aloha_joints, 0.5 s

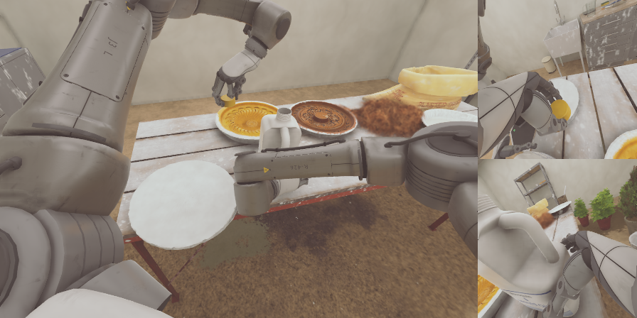R joints 95 4 -94 90 -148 101 11, 600 175 93, 73 46 -50, 53 -85 0, 104, tips 7 -23 127, 25 125 127, 6 126 127, -11 126 123. L joints 114 54 -128 60 -61 112 -6, 626 389 272, 8 20 -98, 94 -35 0, 40, tips 14 -24 134, 26 -79 135, 6 -80 135, -11 -46 60. Torso joints 614. Camera 127 46 559, 63 39 -67, 52 -85 0
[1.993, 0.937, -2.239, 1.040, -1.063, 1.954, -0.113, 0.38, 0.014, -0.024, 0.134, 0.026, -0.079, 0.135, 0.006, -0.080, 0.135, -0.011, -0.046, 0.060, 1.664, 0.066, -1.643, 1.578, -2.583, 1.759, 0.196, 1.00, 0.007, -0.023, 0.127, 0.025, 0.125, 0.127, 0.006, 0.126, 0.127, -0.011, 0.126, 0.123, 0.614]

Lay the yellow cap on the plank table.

[1.781, 0.943, -2.256, 0.947, -0.977, 1.848, 0.041, 0.24, 0.015, -0.052, 0.126, 0.024, -0.065, 0.132, 0.006, -0.066, 0.131, -0.011, -0.046, 0.061, 1.788, 0.097, -1.694, 1.728, -2.398, 1.777, 0.304, 1.00, 0.006, -0.039, 0.116, 0.025, 0.142, 0.111, 0.007, 0.143, 0.112, -0.011, 0.143, 0.109, 0.614]
